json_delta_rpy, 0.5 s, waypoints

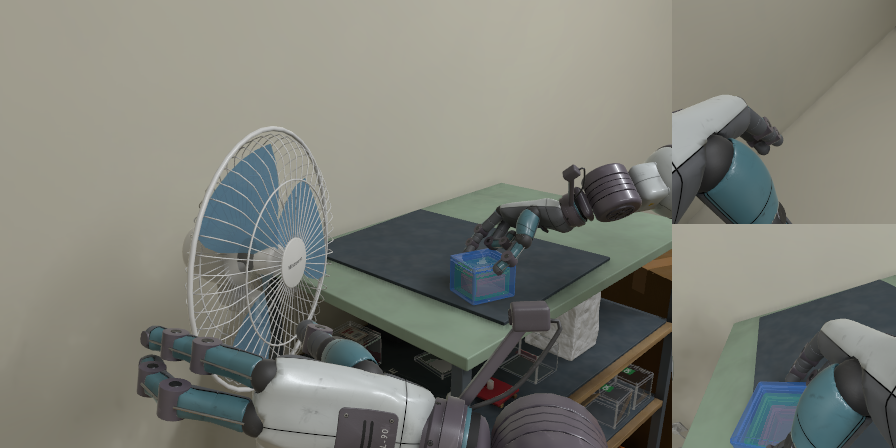R 712 -382 84, 47 58 -67, 78 -63 0, 53, tips 23 8 153, 21 107 155, 9 56 78. L 712 366 283, 92 -40 -2, -39 -89 -24, 119, tips 21 14 152, 30 -130 154, 6 -130 154. Base. Camera 420 722 537, 46 -83 -32, -88 -48 -3

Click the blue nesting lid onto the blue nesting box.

{"right": {"position": {"x": -2.5, "y": -3.7, "z": 11.0}, "rotation": {"roll": 0.0, "pitch": 0.1, "yaw": 0.0}, "grip": 0.49, "thumb": {"thumb_x": -0.2, "thumb_y": -5.1, "thumb_z": -0.1}, "index": {"index_x": -0.1, "index_y": 4.6, "index_z": 0.0}, "middle": {"middle_x": 0.1, "middle_y": 0.0, "middle_z": 0.7}}, "left": {"position": {"x": 0.1, "y": -0.1, "z": -0.2}, "index": {"index_x": 0.0, "index_y": 0.1, "index_z": 0.0}, "middle": {"middle_x": 0.0, "middle_y": 0.1, "middle_z": 0.0}}, "base": {"forward": 0.1, "left": -0.1, "turn_left": 0.0}}
